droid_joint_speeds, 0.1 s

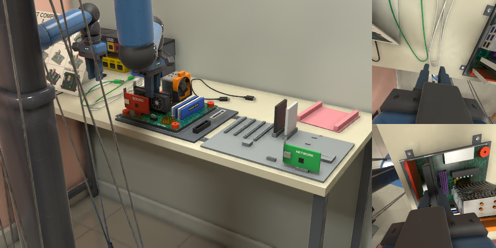R joints -33 -1 96 2 -93 -57, 375 -16 912, 0 5 -100, 100 0 0, 22. L joints 2 -14 112 0 -98 -2, 349 225 934, 0 0 -100, 0 -100 0, 26. Torso joints 845. Base. Camera -798 -1001 1489, 74 53 -42, 58 -82 -3

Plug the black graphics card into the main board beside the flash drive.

[0.04, -0.03, 0.01, 0.00, 0.01, -0.04, 0.87, -0.01, 0.01, -0.01, 0.00, 0.00, 0.01, 0.72, 0.000, 0.000, 0.000, 0.00]
